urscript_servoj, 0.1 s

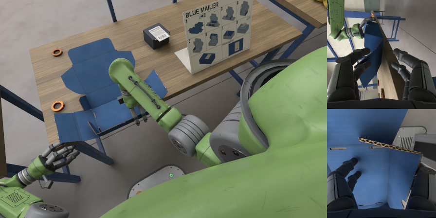R joints -17 -21 79 46 61 -145 -104, 434 -76 825, -14 1 -99, -99 1 14, 106, tips 19 -62 146, 18 60 147, -18 60 147, -18 -60 146. L joints 46 -14 64 20 136 -156 -51, 409 233 826, 24 -96 -15, -4 15 -99, 52, tips 19 34 147, 18 -34 147, -18 -33 147, -18 33 146. Torso joints 662. Base. Camera 85 -29 1489, 40 -22 -89, -48 -88 0
servoj([-0.2943, -0.3698, 1.3874, 0.8019, 1.0677, -2.5381, -1.8090]) # right
rq_move(40) # right
set_thumb([0.019, -0.062, 0.146]) # right
set_index([0.018, 0.060, 0.147]) # right
set_middle([-0.018, 0.060, 0.147]) # right
set_ring([-0.018, -0.060, 0.146]) # right
servoj([0.7954, -0.2402, 1.1095, 0.3492, 2.3724, -2.7199, -0.8845]) # left
rq_move(150) # left
set_thumb([0.019, 0.034, 0.147]) # left
set_index([0.018, -0.034, 0.147]) # left
set_middle([-0.018, -0.033, 0.147]) # left
set_ring([-0.018, 0.033, 0.146]) # left
set_torso([0.662])
set_base([0.000, 0.000, 0.0000])

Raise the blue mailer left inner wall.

servoj([-0.2898, -0.3320, 1.3673, 0.7303, 1.0949, -2.5582, -1.8010]) # right
rq_move(47) # right
set_thumb([0.018, -0.058, 0.147]) # right
set_index([0.018, 0.059, 0.147]) # right
set_ring([-0.018, -0.044, 0.149]) # right
servoj([0.6870, -0.2928, 1.2422, 0.3341, 2.4062, -2.7496, -0.7964]) # left
set_thumb([0.018, 0.034, 0.147]) # left
set_middle([-0.018, -0.035, 0.147]) # left
set_ring([-0.018, 0.034, 0.146]) # left
set_torso([0.661])
set_base([0.000, 0.000, 0.0001])
